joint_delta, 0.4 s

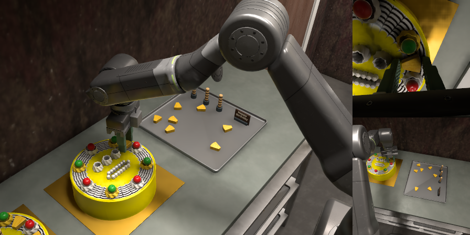R joints -9 56 60 0 64 -5, 693 37 93, 0 0 -100, 24 -97 0, 33. Torso joints 438. Base. Camera 206 617 813, 38 -67 -64, -85 -52 3

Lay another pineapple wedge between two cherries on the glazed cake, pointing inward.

R501492496500512499499
